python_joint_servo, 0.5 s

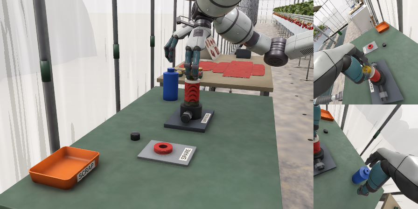R joints 92 37 -38 93 58 -84 6, 858 -197 961, 0 -1 -100, 87 50 0, 94, tips 22 0 153, 30 115 155, 5 115 155. L joints 145 14 -119 87 101 -104 159, 761 55 946, 0 0 -100, 10 -100 0, 23, tips 19 -36 153, 34 -80 154, 8 -79 154. Torso joints 347. Base. Camera 556 1124 1171, 29 -91 -31, -95 -31 1
right.servo_j([1.604, 0.642, -0.657, 1.629, 1.020, -1.472, 0.113])
right.gripper.move(0.094)
right.move_thumb(0.022, 0.000, 0.153)
right.move_index(0.030, 0.115, 0.155)
right.move_middle(0.005, 0.115, 0.155)
left.servo_j([2.525, 0.244, -2.076, 1.516, 1.760, -1.819, 2.782])
left.gripper.move(0.023)
left.move_thumb(0.019, -0.036, 0.153)
left.move_index(0.034, -0.080, 0.154)
left.move_middle(0.008, -0.079, 0.154)
torso.move(0.347)
base.move(0.000, 0.000, 0.000)

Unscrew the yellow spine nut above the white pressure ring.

right.servo_j([1.605, 0.641, -0.656, 1.630, 1.020, -1.473, 0.114])
right.move_middle(0.006, 0.114, 0.155)
left.servo_j([2.557, 0.248, -2.106, 1.561, 1.716, -1.770, 2.682])
left.gripper.move(0.027)
left.move_thumb(0.019, -0.034, 0.153)
left.move_index(0.034, -0.082, 0.154)
left.move_middle(0.008, -0.081, 0.154)
